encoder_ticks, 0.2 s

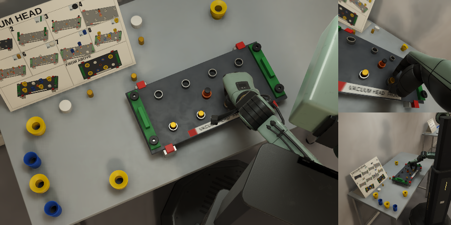R joints -64 -36 125 -23 -59 40, 233 198 927, 0 0 -100, 86 51 0, 18, tips 19 30 148, 20 80 150, 8 54 77, -13 50 71. Torso joints 837. Base. Camera -296 164 2245, 30 13 -94, 41 -91 1
1320,1640,3472,1790,1374,2504,18,19,30,148,20,80,150,8,54,77,-13,50,71,837,0,0,2048

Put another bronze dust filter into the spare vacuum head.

1296,1649,3516,1796,1320,2482,25,19,25,148,19,86,150,8,53,85,-13,48,78,837,0,0,2048
